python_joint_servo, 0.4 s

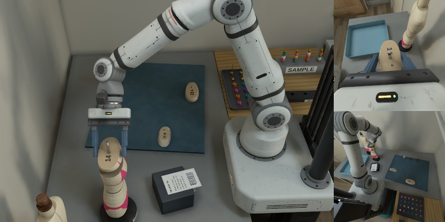R joints 0 19 111 53 62 61, 536 161 310, 2 71 -71, 100 -3 0, 66. Torso joints 538. Base. Camera 404 871 1153, -2 -72 -70, -100 4 0
arm.servo_j([-0.007, 0.323, 1.944, 0.933, 1.077, 1.057])
arm.gripper.move(0.066)
torso.move(0.538)
base.move(0.000, 0.000, 0.000)

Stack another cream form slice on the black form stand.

arm.servo_j([-0.005, 0.365, 1.972, 0.963, 1.035, 0.992])
arm.gripper.move(0.061)
